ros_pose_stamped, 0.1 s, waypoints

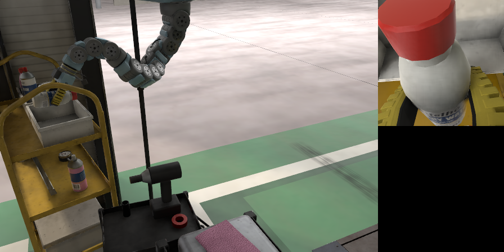R 210 -702 1126, -5 -62 -78, 99 8 -12, 56. Base. Camera 1531 -939 1590, -73 52 -44, 59 81 -2
pose: {position: {x: 0.2100, y: -0.7018, z: 1.1259}, orientation: {x: 0.626, y: 0.707, z: -0.263, w: 0.198}}
gripper: {position: 0.0557}
base: {forward: 0.0000, left: 0.0000, turn_left: 0.000}

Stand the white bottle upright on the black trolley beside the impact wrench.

pose: {position: {x: 0.2099, y: -0.7020, z: 1.1277}, orientation: {x: 0.627, y: 0.707, z: -0.261, w: 0.196}}
gripper: {position: 0.0472}
base: {forward: 0.0002, left: 0.0000, turn_left: 0.000}
